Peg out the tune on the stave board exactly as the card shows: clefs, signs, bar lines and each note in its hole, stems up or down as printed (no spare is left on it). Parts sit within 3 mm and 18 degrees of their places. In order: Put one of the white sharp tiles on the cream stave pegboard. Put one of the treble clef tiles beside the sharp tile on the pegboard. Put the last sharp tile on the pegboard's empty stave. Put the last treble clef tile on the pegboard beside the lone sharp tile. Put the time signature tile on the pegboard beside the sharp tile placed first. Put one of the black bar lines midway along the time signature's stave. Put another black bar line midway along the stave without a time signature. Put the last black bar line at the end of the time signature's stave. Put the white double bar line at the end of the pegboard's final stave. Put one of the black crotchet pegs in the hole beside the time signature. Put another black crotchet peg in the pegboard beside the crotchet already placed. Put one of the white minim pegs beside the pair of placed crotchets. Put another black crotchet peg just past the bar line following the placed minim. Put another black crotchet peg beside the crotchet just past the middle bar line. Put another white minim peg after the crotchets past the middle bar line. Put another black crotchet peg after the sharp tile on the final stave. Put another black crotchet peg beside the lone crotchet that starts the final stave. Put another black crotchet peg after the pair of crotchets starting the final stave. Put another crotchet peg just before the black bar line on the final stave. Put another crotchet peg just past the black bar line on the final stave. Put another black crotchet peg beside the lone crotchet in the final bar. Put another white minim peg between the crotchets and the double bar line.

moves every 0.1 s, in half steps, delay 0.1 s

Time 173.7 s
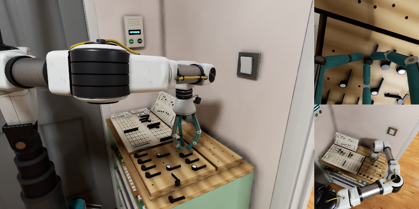C520 R525599404500600500525500403017t500485700i513508699m487508699e475510331

R502502489e499510496
R499502498e500506500
R498500501500498500500
hold
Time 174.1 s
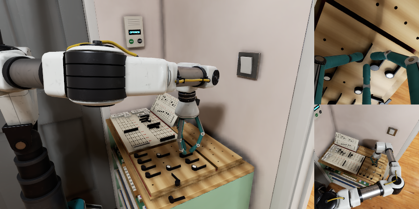C520 R526600400500600500541500409017t500485700i513508699m487508699e475510330

hold
hold
R498504501
R498512501
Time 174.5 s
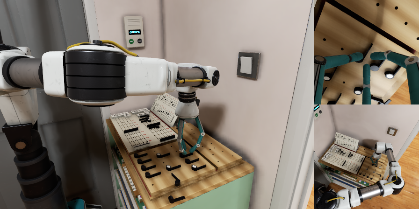C520 R526600400500600500541500409017t500485700i513508699m487508699e475510330

R498522501
R498526501
R498520501
R498512501
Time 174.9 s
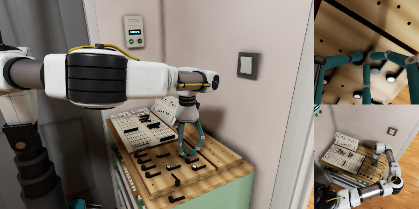C520 R526604400500600500541500409017t500485700i513508699m487508699e475512330

hold
R496502501
hold
Rt500505500i496498500m504498500
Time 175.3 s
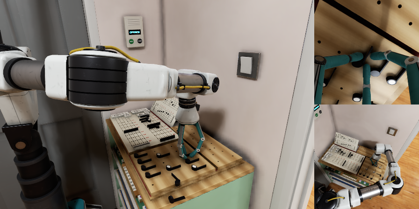C520 R527605400500600500541500409017t500485700i513508699m487508699e475512330

hold
Rt500505500
Rt500505500i496498500m504498500
Rt500505500i497498500m504498500
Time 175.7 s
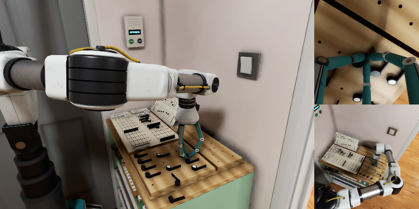C520 R526605400500600500541500409009t500490700i509506699m491506699e475512330

R497498499t500502499i496497500m504498500
Rt500500499i496497500m499500500
Ri496497500
Rt500502500i499499500m501499500
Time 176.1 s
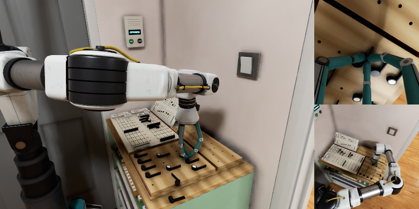C520 R527605400500600500541500409004t500490700i506504700m493505699e475512330

Rt500508498i492495497m509494497
Rt500513495i485491492m516490493
Rt500516493i481488490m518489491
R498496501
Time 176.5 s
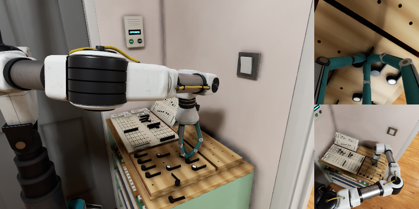C520 R526605400500600500541500409000t500492699i504504699m495503699e475512330

R501492502t500515494m517489492
R501484502
R501474502
R499464503
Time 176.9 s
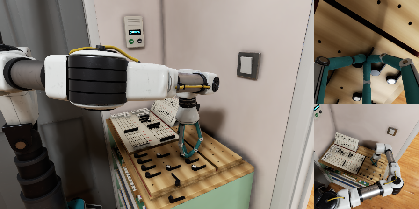C520 R527604400500600500541500409000t500492699i504503699m496503698e475512330

R498458501
R498462501
hold
hold
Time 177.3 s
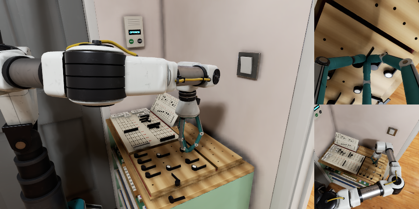C520 R527598400500600500541500409000t500492699i504503699m496503698e474510329

hold
hold
R494496506
R492494513
R482492534
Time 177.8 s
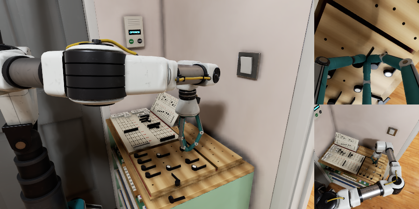C520 R527598401500600500541500409000t500492699i504503699m496503698e475510329

R474490558
R460488586499498498500
R449488609e528492562
R443490622499496498500e529488572
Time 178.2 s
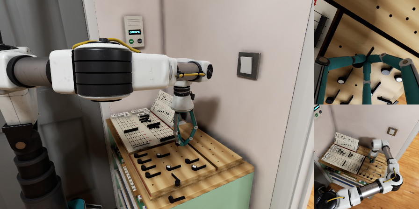C520 R522597411500600500542500409000t500492699i504503699m496503698e477509334

R439492629
R439494629500496500500
R437498630
R441500624
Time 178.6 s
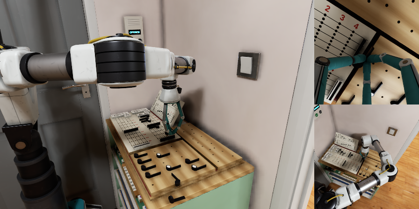C520 R512596432501600499543499410000t500492699i504503699m496503698e482507348

R444504615501498497500
R456506592
R468510566
R481512538502498499500
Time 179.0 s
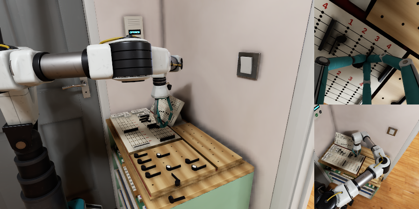C520 R504597451502600499544499410000t500492699i504503699m496503698e485508364

R489514518
R494512508
R497508503500500500500
R498504501
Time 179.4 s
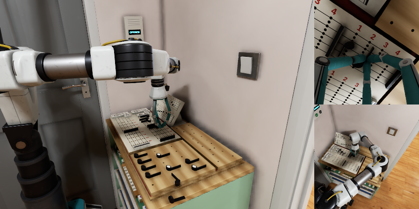C520 R502599454502600500545499411000t500492699i504503699m496503698e486510368

hold
hold
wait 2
R498500501
R497502499
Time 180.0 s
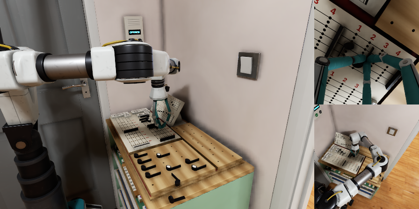C520 R502600454502600500545499411000t500492699i504503699m496503698e486510368

R497504499
R497506499
R498510501
R496514501
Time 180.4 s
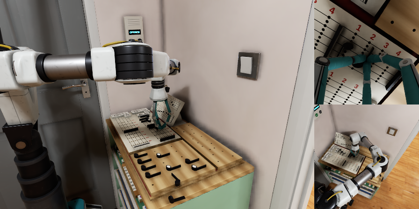C520 R502601454502600500545499411000t500492699i504503699m496503698e486511368

R496510501
hold
Rm517489492
hold
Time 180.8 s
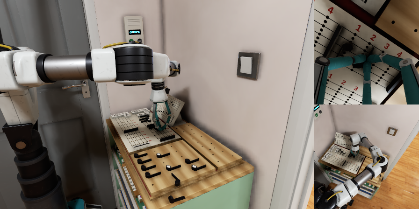C520 R502603454502600500545499411000t500493699i504504699m496503698e486512368

hold
Rt500507497i491494496m509494496
Rt500499500i500499500m500499500
Ri501500500m499500500
